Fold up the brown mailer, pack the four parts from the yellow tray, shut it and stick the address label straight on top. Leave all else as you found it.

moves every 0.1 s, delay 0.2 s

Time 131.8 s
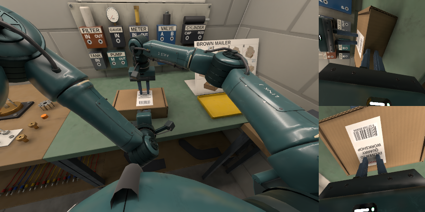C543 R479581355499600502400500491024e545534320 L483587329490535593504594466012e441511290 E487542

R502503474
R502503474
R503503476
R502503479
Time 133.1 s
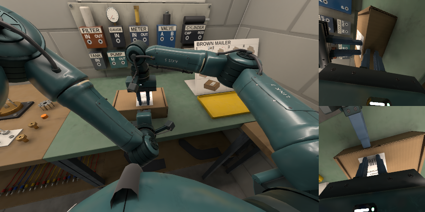C543 R481581336500600501400500491024e555534320 L483587329490535593504594466011e441511290 E487542

R507473501500500500500 L488475493479500498500
R515474502 L484473495473500498500
R524478503 L477473498474500498500
R530480504 L469474500478500497500
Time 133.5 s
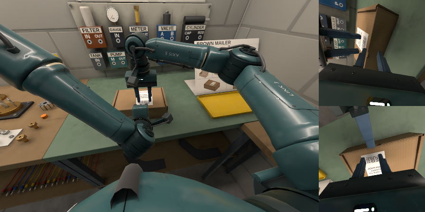C543 R482575336500600500401500490040e555531320 L480581327490550586505587450036e430503285 E487542

R536484504 L458479502483500498500
R540488505e536491492 L450483504487501499500e450498465
R543489505e538488489 L445485505489500499500e453503464
R543489505e536491488 L445485504490500499500e459508466
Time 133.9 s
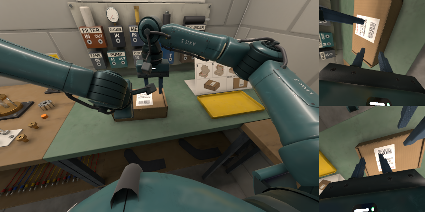C543 R494566338500600500401500490040e566528319 L467570327493575565508566425039e408495270 E487542

R542490505 L444486504490500500500e464512469
R542490505 L445486505490500500500e470513473
R543489504e531495484 L445485505489500500500e476513477
R540490504e529492483 L449485504490500500500e482511482
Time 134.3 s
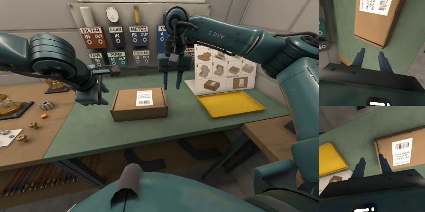C543 R513562340500600501401500490040e581524314 L443564328495585553509553416039e389498255 E487542

R525494503e517494489 L468491502494500500500e491506490
hold
hold
R500500500
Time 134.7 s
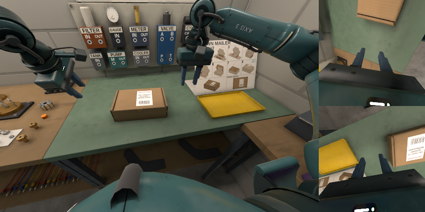C543 R528558342500600501401500490040e593522308 L424558330496591541510541409039e381503248 E487542

L500500500
hold
hold
hold
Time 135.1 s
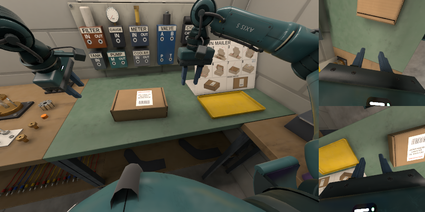C544 R528558342500600500401500490040e593522307 L423558330495591541510541409039e381503248 E487542

hold
hold
hold
hold
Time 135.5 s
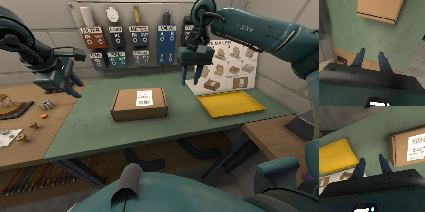C544 R528558342500600500401500490040e593522307 L423558330495591541510541409039e381503248 E487542

hold
hold
hold
hold
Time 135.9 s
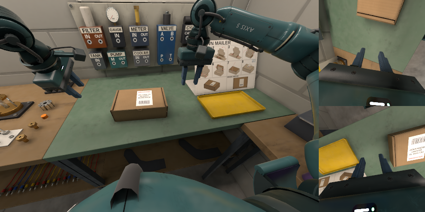C544 R528558342500600500401500490040e593522307 L423558330495591541510541409039e381503248 E487542

done
